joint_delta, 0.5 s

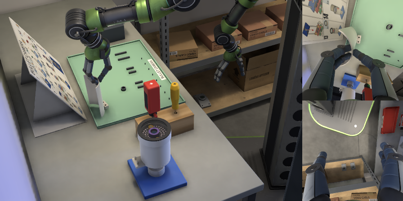R joints 20 -11 38 -22 -58 -30, 116 -246 655, 6 15 -99, 91 40 12, 126, tips 0 -75 146, 12 74 147, -12 74 147. L joints 4 44 38 16 -109 31, 665 237 1013, 11 7 -99, -83 -54 -13, 0, tips 0 7 144, 12 -8 146, -12 -8 146. Torso joints 839. Base. Camera 426 1452 1902, 4 -77 -63, -100 -1 -4

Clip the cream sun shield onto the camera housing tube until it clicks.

R500499502500500500500i500500500m500500500 L513425653549472572500t500470480i500525486m500523487 B500500500
